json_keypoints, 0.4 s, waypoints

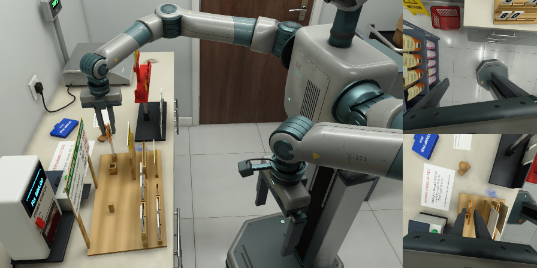R 734 -249 162, 0 0 -100, -99 13 0, 24. L 385 353 285, 0 0 -100, 0 -100 0, 128. Base. Camera 674 746 937, -21 -73 -64, -96 27 1
{"right": {"points": [734.1, -249.6, 281.8, 756.1, -252.3, 161.9, 712.6, -246.4, 161.8]}, "left": {"points": [385.1, 353.7, 404.7, 385.1, 279.5, 284.8, 384.9, 427.5, 284.6]}, "base": [0.0, 0.0, 0.000]}

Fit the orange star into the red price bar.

{"right": {"points": [734.6, -249.0, 282.0, 744.9, -250.1, 162.0, 725.1, -247.5, 162.0]}, "left": {"points": [385.2, 353.7, 404.4, 385.2, 279.6, 284.5, 385.1, 427.6, 284.4]}, "base": [0.1, 0.4, 0.000]}
